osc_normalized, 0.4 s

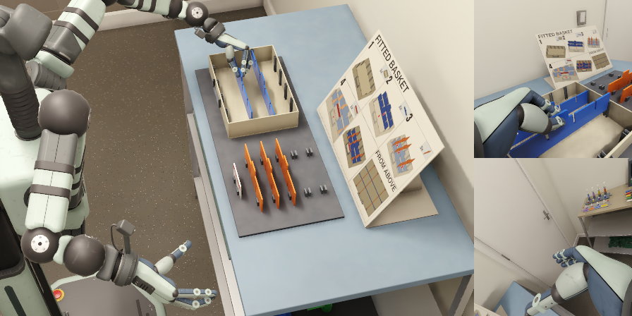R 315 -453 365, 92 30 -26, 20 -92 -34, 81, tips 13 -10 103, 18 89 104, 3 90 105, -11 90 102. L 596 294 108, -3 -64 -77, -99 14 -7, 0, tips 13 -32 105, 18 -44 106, 3 -45 104, -11 -41 102. Base. Camera 226 -1112 1432, 16 63 -76, 96 -27 -2

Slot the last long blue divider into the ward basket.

[0.000, 0.000, 0.000, 0.000, 0.000, 0.000, -1.00, 0.000, 0.000, 0.000, 0.000, 0.000, 0.000, 0.000, 0.000, 0.000, 0.000, 0.000, 0.000, -0.003, -0.007, -0.144, 0.005, -0.007, -0.001, 1.00, 0.000, 0.000, 0.000, 0.000, 0.000, 0.000, 0.000, 0.000, 0.000, 0.000, 0.000, 0.000, 0.000, 0.000, 0.000]
